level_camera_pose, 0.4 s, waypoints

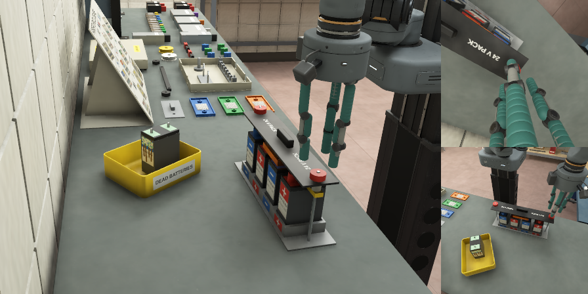R 184 375 748, 1 100 0, 100 -1 5, 42. Camera 561, 2 45 90, 100 -4 0
R546594437501600500600499505042

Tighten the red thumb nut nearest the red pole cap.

R546602437500600500600500507042
